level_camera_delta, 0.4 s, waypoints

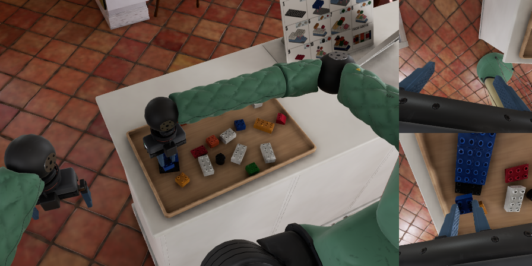R -89 949 615, 0 100 -1, 87 1 49, 24. L -309 803 388, 0 100 0, 97 0 26, 110. Base. Camera 1033, 1 80 60, 100 -1 0

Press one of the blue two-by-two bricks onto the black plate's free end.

R503501516501539500490 L500500499500500500500 B500500500
